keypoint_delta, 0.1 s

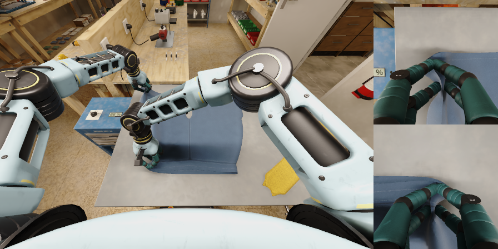R -141 495 164, 1 97 -26, -100 0 -1, 0, tips 19 -3 132, 19 7 133, -19 4 131, -19 -13 130. L -237 450 559, 0 94 34, 100 0 1, 0, tips 19 2 131, 19 -7 133, -19 2 128, -19 19 130. Base. Head 0 55. Camera 662, 0 82 57, 100 0 0

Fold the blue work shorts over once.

R504488500t500517491i500473485m500481489r500519492 L520466497500500499500500499t500471479i500544463m500531473r500463478 B500500500
